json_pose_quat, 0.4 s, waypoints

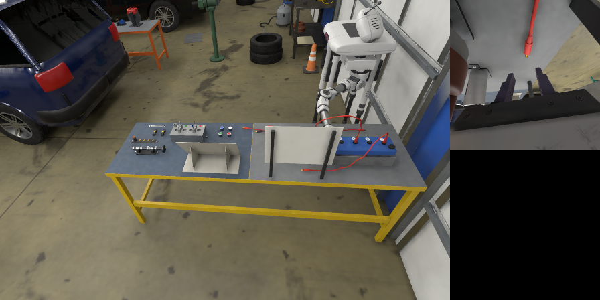R 877 -398 92, 20 -53 -83, 93 36 0, 43. Base. Camera 2075 -694 1356, -70 -16 -69, -13 99 -10
{"arm": {"position": [0.877, -0.398, 0.092], "rotation": [0.242, 0.541, 0.788, -0.169], "gripper": 0.043}, "base": [0.000, 0.000, 0.000]}

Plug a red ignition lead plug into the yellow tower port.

{"arm": {"position": [0.896, -0.397, 0.016], "rotation": [0.242, 0.536, 0.789, -0.175]}}
